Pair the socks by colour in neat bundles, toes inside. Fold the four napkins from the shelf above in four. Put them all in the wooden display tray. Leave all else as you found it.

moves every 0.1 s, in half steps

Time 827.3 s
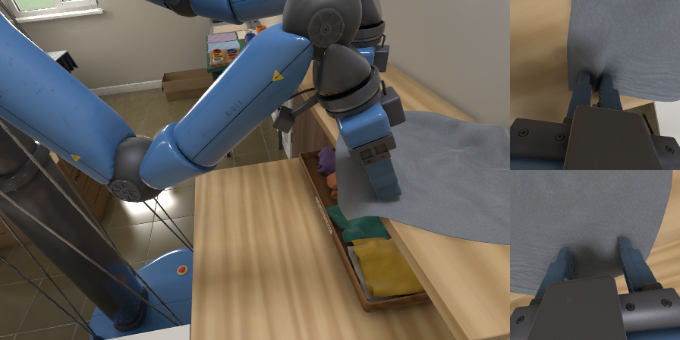C541 R538571322544590497493500400060e448566329 L541573370506600498461500408014e464518404

hold
hold
hold
hold
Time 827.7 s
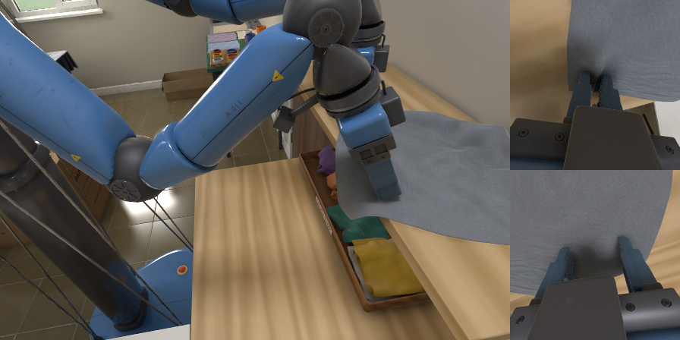C541 R538571322544590497493500400060e448566329 L541573370506600498461500408014e464518404

hold
hold
hold
hold
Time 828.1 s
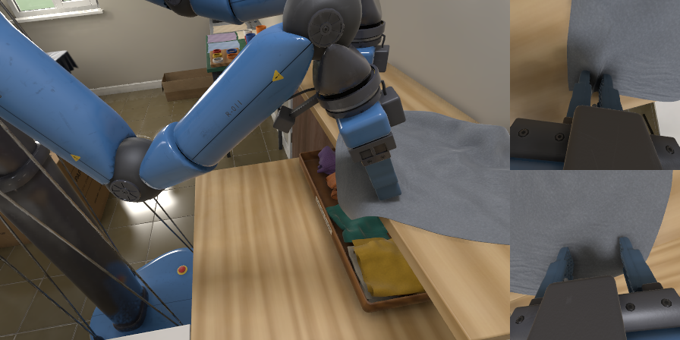C541 R538571322544590497493500400060e448566329 L541573370506600498461500408014e464518404

hold
hold
hold
hold
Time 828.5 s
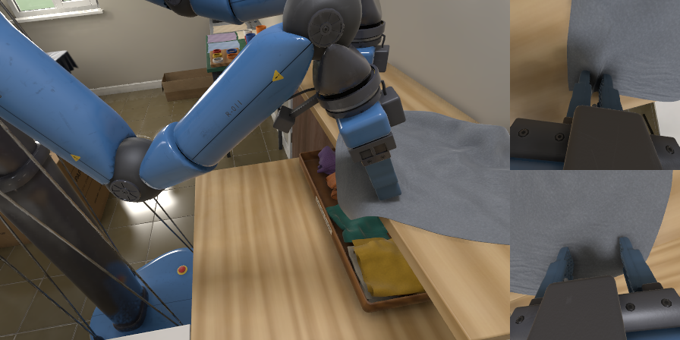C541 R538571322544590497493500400060e448566329 L541573370506600498461500408014e464518404

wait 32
L500502500500500500493
L500502500500500500493
L500502500500500500493
hold
L500502500500500500495
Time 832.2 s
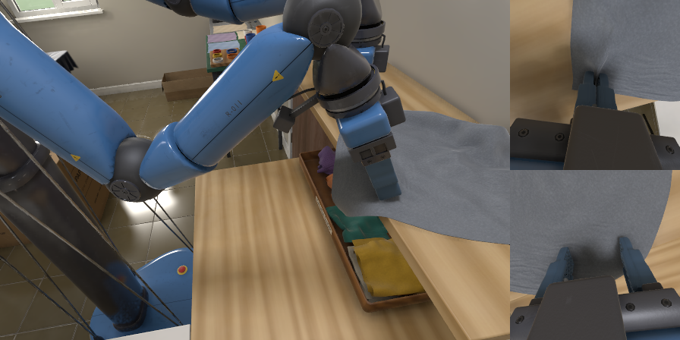C541 R538571322544590497493500400060e448566329 L541573370506600498461500408005e464518404

hold
hold
hold
hold
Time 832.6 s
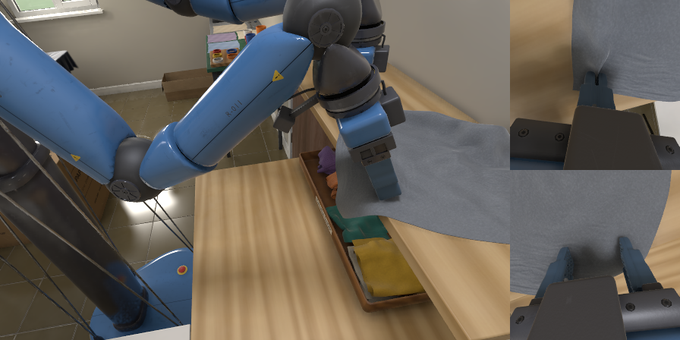C541 R538571322544590497493500400060e448566329 L541573370506600498461500408002e464518404

hold
hold
hold
hold
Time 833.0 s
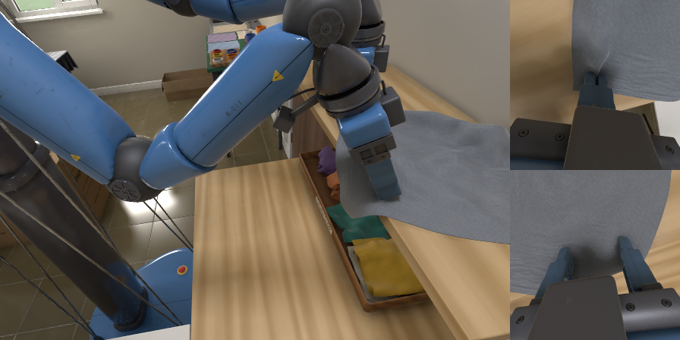C541 R538571322544590497493500400060e448566329 L541573370506600498461500408002e464518404

hold
hold
hold
hold
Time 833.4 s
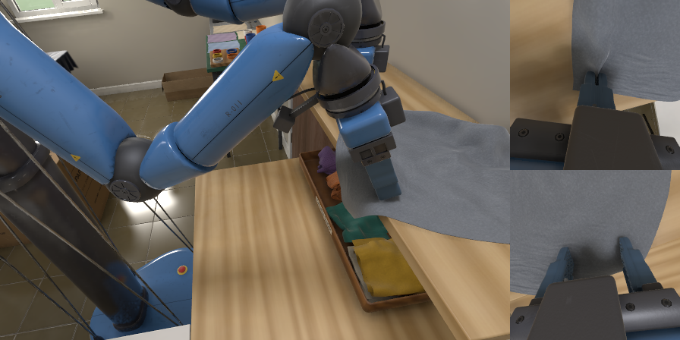C541 R538571322544590497493500400060e448566329 L541573370506600498461500408002e464518404

hold
hold
hold
hold
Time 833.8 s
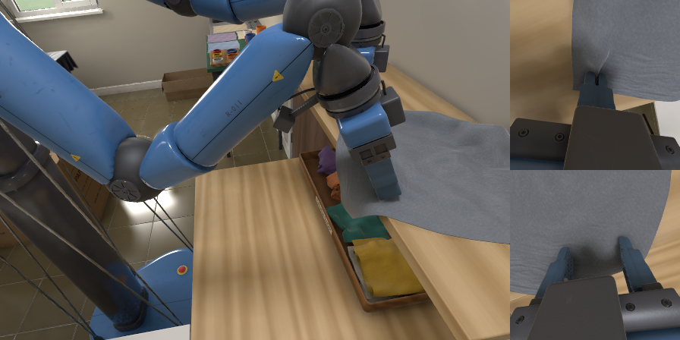C541 R538571322544590497493500400060e448566329 L541573370506600498461500408002e464518404

hold
hold
hold
hold
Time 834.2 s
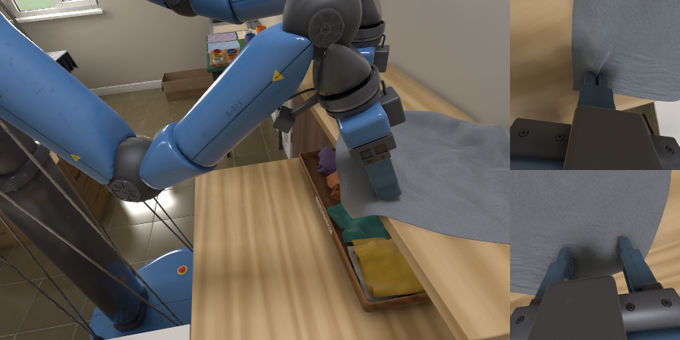C541 R538571322544590497493500400060e448566329 L541573370506600498461500408002e464518404

hold
hold
hold
hold
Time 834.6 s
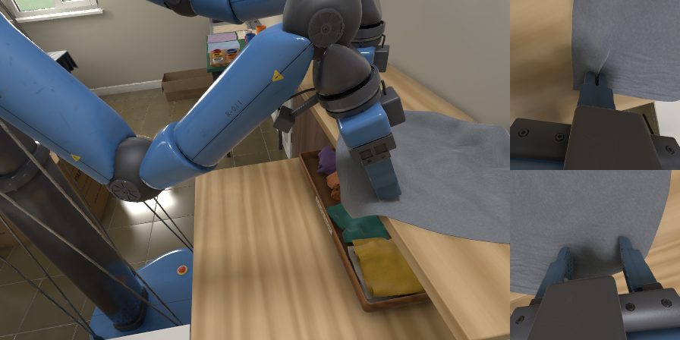C541 R538571322544590497493500400060e448566329 L541573370506600498461500408002e464518404

hold
hold
hold
hold
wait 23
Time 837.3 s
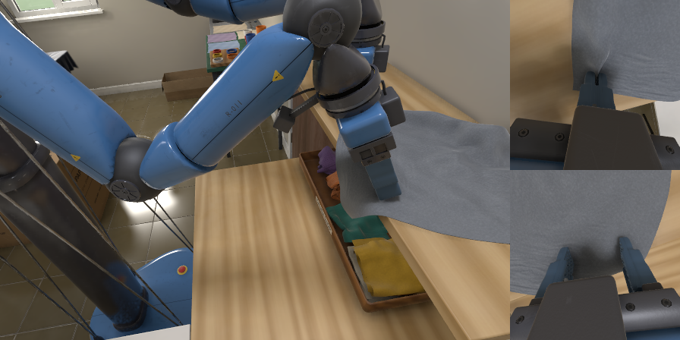C541 R538571322544590497493500400060e448566329 L541573370506600498461500408002e464518404

R512500500500492500500 L498498502500492498500
R524500499500484500500 L496496501500484498500
R528500500500482500500 L496494499498482498500
R528500502500480502500 L496494499499482496500
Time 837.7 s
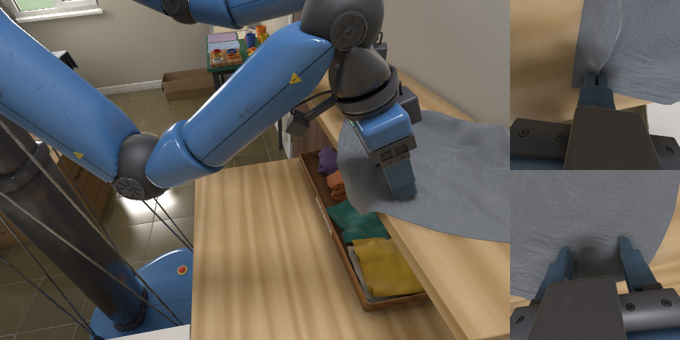C541 R542571322544590501503500400060e451564328 L540572370507600498470500405002e463521404

R526500504500480502500 L494496501501482496500
R525500506500482500500 L494496501500480498500
R525500506500482500500 L494498499498480498500
R527500508500482500500 L494498499498482498500
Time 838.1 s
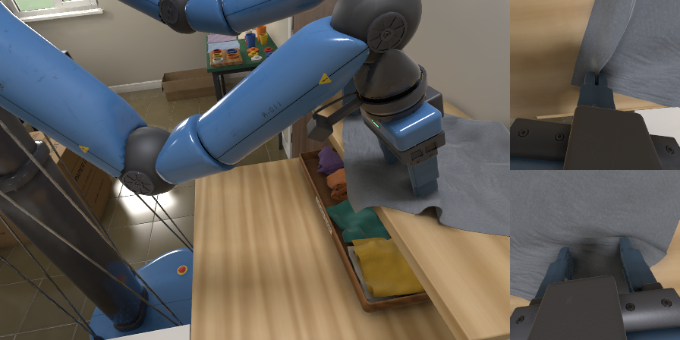C541 R549571324542591508519500402060e456560326 L539571370510599499486500401002e461525404

R527500508500482500500 L494498501500482498500
R525500510500482502500 L494498501500482498500
R525500510500482502500 L494500499501482496500
R525500512500482500500 L496500499501482496500
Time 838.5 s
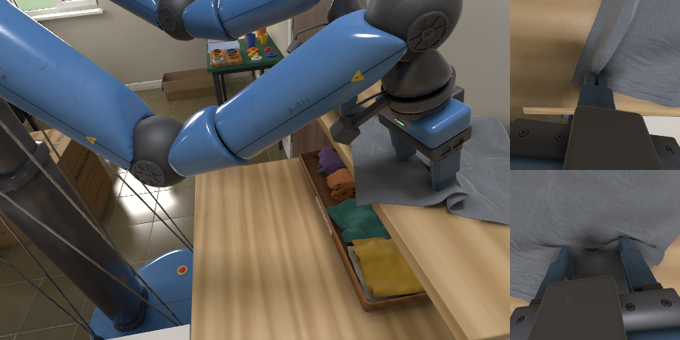C541 R555571326539591514533500406060e461556325 L537571370513599501500501400002e459528404

R524500514500482500500 L494500501500482498500
R524500516500482500500 L494500501500482498500
R524500516498482500500 L494500501500482498500
R522500515498482500500 L496498499500482498500
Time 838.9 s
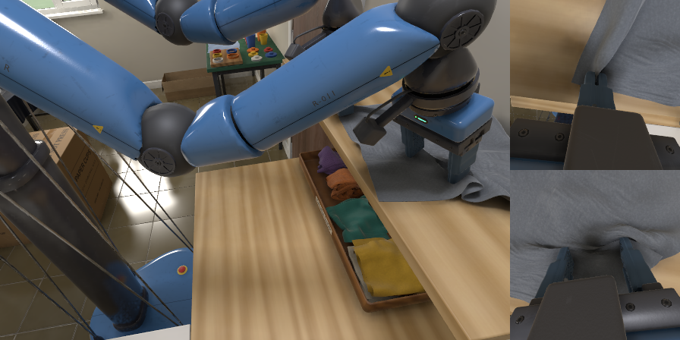C541 R560571329537591518546499411060e466551325 L536571370514599503514501401002e458530403

R513500510 L498498500500488498500
R503500505500496500500 L498500500
hold
hold
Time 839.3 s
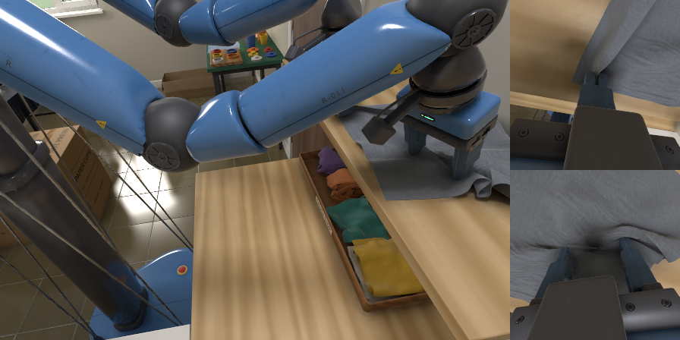C541 R561571330536591520549499413060e467549325 L536571370515599503518501402002e458531403

R496484497500506500500
R490470497500510500495
R482472495500514500500
R473486494500518500490
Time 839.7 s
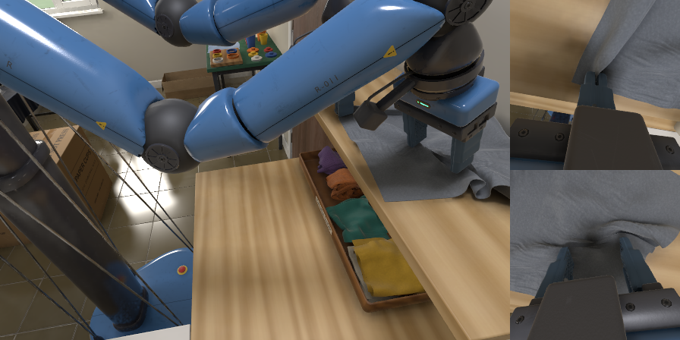C541 R559566329537591516541499409060e467550326 L536571370515599503518501402002e458531403

R469494491500518500500
R469494491500518500486
R469494491500520500500
R469494491500520500500
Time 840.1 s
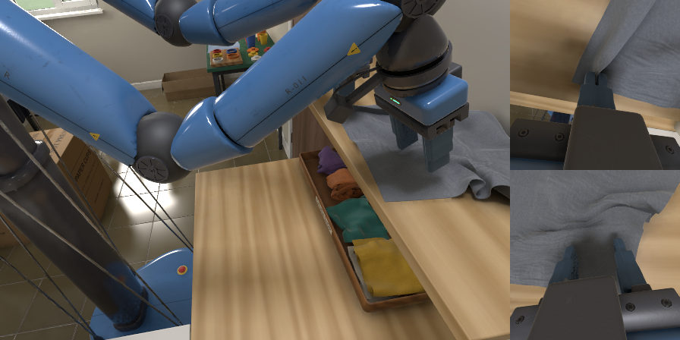C541 R552565327540591511527499404046e462555326 L536571370515599503518501402002e458531403

R471500492500520502500
R471506492500520502497
R469508493500520502500
R467508491500522502500
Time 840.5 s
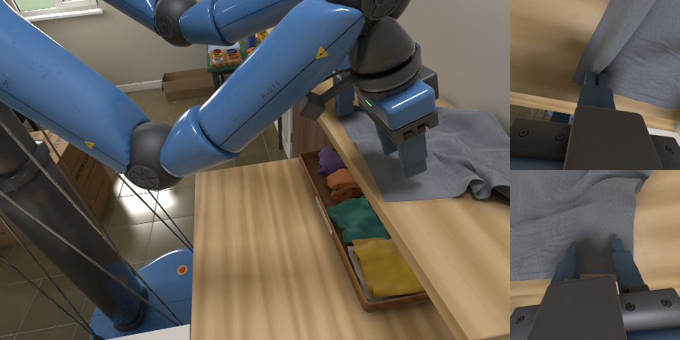C541 R545567325540592504512500401043e457559327 L536571370515599503518501402002e458531403

R467508491500522502500
R471510492500518502500
R482504495500510500500
R494502499500504500500
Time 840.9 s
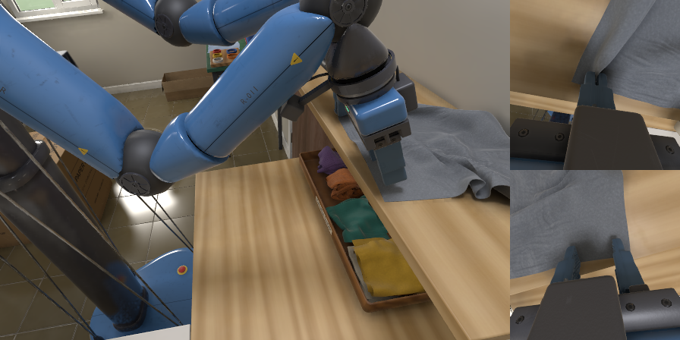C541 R540568324540592500500500400043e453562328 L536571370515599503518501402002e458531403

R500500500
hold
hold
hold
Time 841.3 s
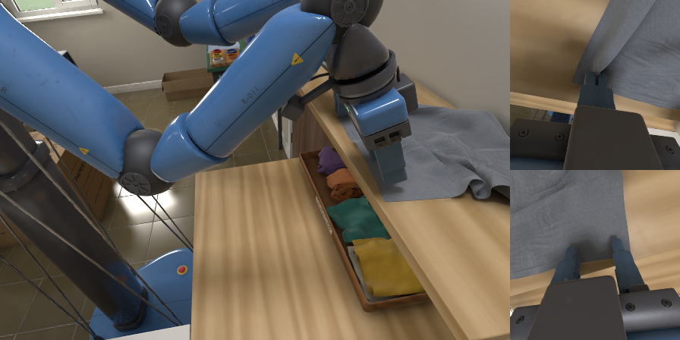C541 R540568324539592500500500400043e453562328 L536571370515599503518501402002e458531403

R502508502501500510500
R506518503499500518500
R506516503500500514500
R504508503501500508500
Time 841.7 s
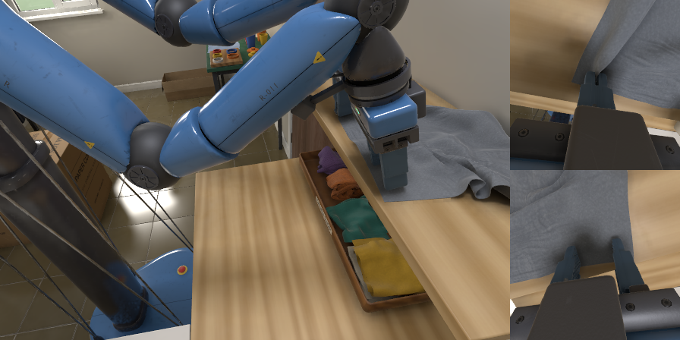C541 R541571324530595500500500400043e457560328 L536571370515599503518501402002e458531403

R500506500
R498504500500500502500
R498502500
R500502500500500502497
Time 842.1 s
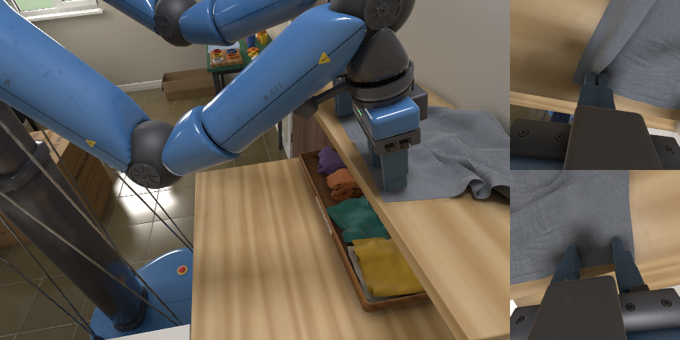C541 R541572324529596500500500400043e457559328 L536571370515599503518501402002e458531403

R500502500500500500496
R500502500500500500504
hold
hold
hold
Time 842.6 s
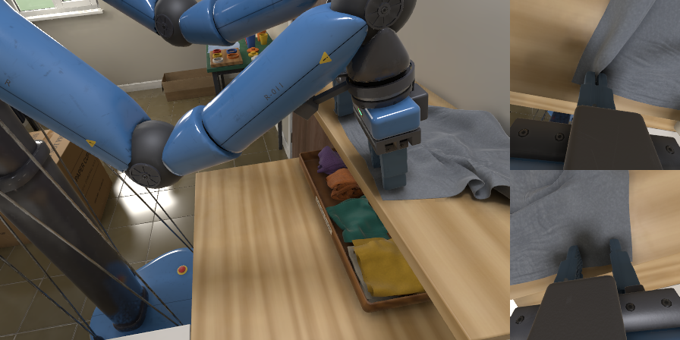C541 R541572324528596500500500400037e457559328 L536571370515599503518501402002e458531403

R500502500500500500497
hold
R500502500500500500497
hold
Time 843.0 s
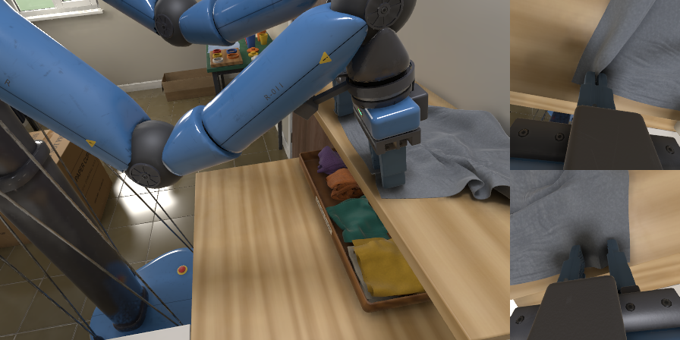C541 R541572324528596500500500400032e457559328 L536571370515599503518501402002e458531403

R500502500500500500497
hold
R500502500500500500497
hold
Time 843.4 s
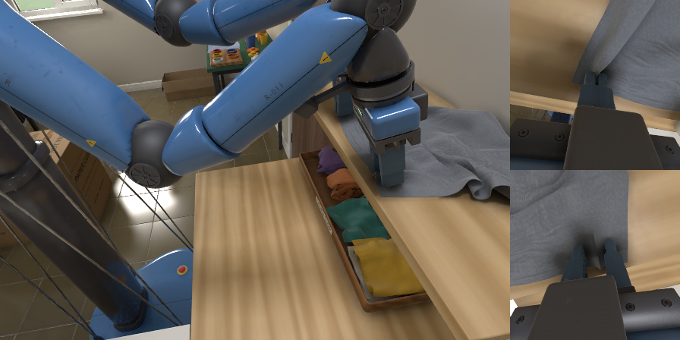C541 R541572324528596500500500400026e457559328 L536571370515599503518501402002e458531403

R500502500500500500496
hold
R500502500500500500496
hold
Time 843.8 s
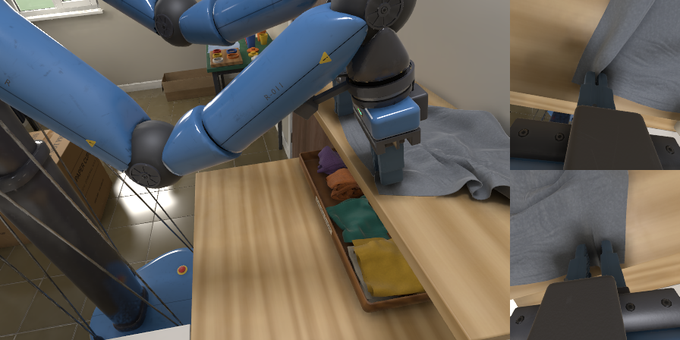C541 R541572324528596500500500400018e457559328 L536571370515599503518501402002e458531403

R500502500500500500496
hold
R500502500500500500493
R500502498500500500493
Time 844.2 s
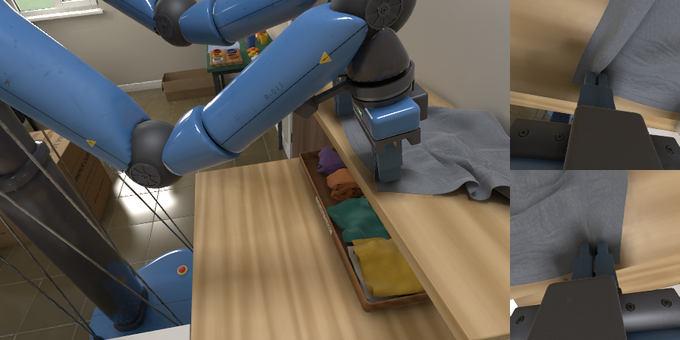C541 R541572324528596500500500400005e457559328 L536571370515599503518501402002e458531403

R500502498500500500495
hold
L500500502500500500500
hold
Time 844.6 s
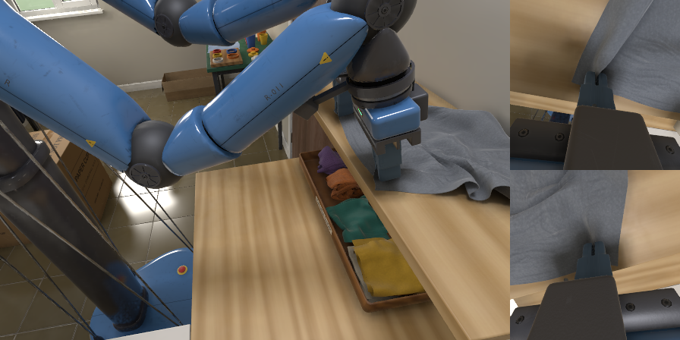C541 R541572324528596500500500400002e457559328 L536571370515599503517500402002e458531403

hold
hold
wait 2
R497490506499496490500 L499490508501500492500
R494478513499492480500 L496480516502502486500
